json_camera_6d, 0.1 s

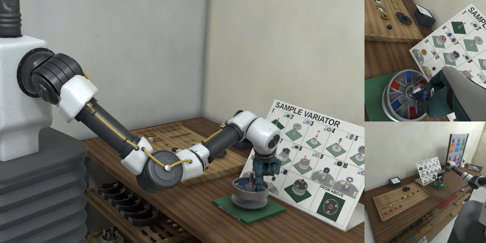R 233 188 1579, -4 95 32, 32 -29 90, 3, tips 15 34 124, 16 58 126, 6 45 62, -10 43 56, -22 42 51. Base. Camera 761, 4 -95 -32
{"arm": {"position": [0.233, 0.188, 1.579], "rotation": [-0.945, -0.141, 0.295, 0.324, -0.291, 0.900], "gripper": 0.003, "thumb": [0.015, 0.034, 0.124], "index": [0.016, 0.058, 0.126], "middle": [0.006, 0.045, 0.062], "ring": [-0.010, 0.043, 0.056], "little": [-0.022, 0.042, 0.051]}, "base": [0.000, 0.000, 0.000]}

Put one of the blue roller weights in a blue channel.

{"arm": {"position": [0.233, 0.190, 1.581], "rotation": [-0.963, -0.124, 0.239, 0.266, -0.298, 0.917], "gripper": 0.000, "thumb": [0.017, 0.045, 0.121], "index": [0.018, 0.047, 0.122], "middle": [0.006, 0.044, 0.063], "ring": [-0.010, 0.044, 0.056], "little": [-0.022, 0.042, 0.051]}, "base": [0.000, 0.000, 0.000]}
